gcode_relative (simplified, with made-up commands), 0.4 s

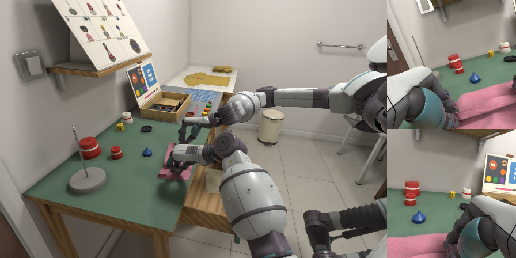R 831 -72 841, 39 29 -87, 87 -42 25, 0, tips 18 46 154, 30 57 153, 5 63 154. L 794 100 841, 32 -26 -91, -94 -17 -28, 0, tips 21 -49 154, 30 -65 156, 5 -62 153. Base. Camera 611 691 1359, 19 -85 -49, -97 -24 3

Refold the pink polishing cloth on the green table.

T1 G91 G1 X-2.0 Y-0.2 Z-0.6 A0.1 B0.0 C-0.2 S0.0
T2 G91 G1 X-1.9 Y0.1 Z-0.4 A-0.1 B-0.3 C0.4 S0.3
